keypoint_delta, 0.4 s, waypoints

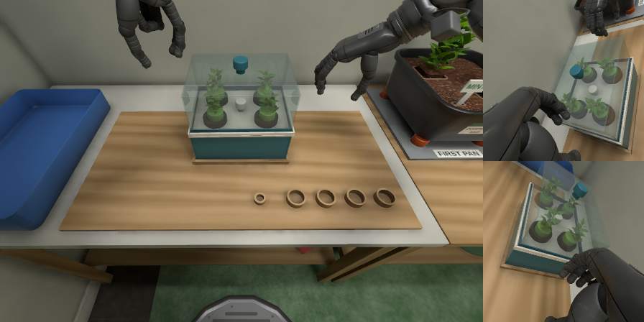R 219 278 414, 0 100 0, -92 1 39, 58, tips 15 10 125, 21 83 126, 4 83 126, -13 84 122, -27 86 109. L -143 177 376, 0 100 0, -70 0 -71, 44, tips 15 -17 124, 24 -76 125, 6 -76 125, -10 -41 66, -21 -39 59. Base. Head 0 41. Camera 1243, 0 79 61, 100 0 0

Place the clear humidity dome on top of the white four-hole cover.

done
